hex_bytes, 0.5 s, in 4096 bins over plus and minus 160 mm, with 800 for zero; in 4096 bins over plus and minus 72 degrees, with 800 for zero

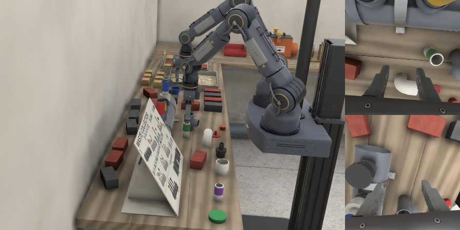R 89 658 2045, 0 100 0, 97 0 24, 62. L 101 710 1724, 0 100 0, 7 0 100, 43. Base. Camera 859, 2 38 92, 100 -5 0

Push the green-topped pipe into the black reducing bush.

7C59658128057FB3AC709821B609D68008008009B5800800800
